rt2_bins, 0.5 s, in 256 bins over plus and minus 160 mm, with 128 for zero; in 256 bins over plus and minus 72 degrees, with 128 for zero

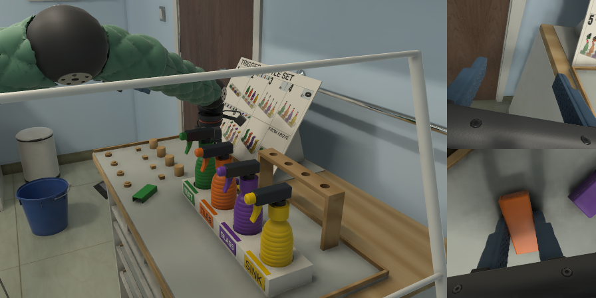R 842 78 22, 0 0 -100, 5 -100 0, 28. L 647 503 148, 91 10 -40, 12 -99 1, 78. Base. Camera 751 -969 498, 11 92 -38, 99 -12 0

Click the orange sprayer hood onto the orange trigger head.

0 128 128 159 128 128 130 254 128 128 128 128 128 128 74 128 128 128
